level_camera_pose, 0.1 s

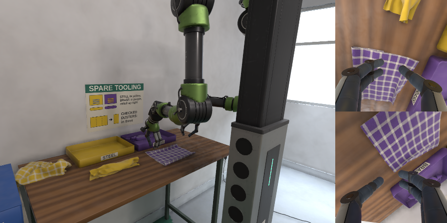R 138 400 1226, -39 91 13, -90 -35 -25, 30, tips 0 -24 145, 12 23 146, -12 24 147. L -66 423 1069, 6 100 5, -71 1 70, 30, tips 0 24 145, 12 -23 146, -12 -23 146. Base. Camera 1344, 1 21 98, 100 -4 0
R535600556461591513410465475030t500500500i500500500m500500500 L483606517506600505429501570030t500500500i500500500m500500500 B500500500

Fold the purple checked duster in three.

R535600556462591513410466472030 L484606517506600505429501571030
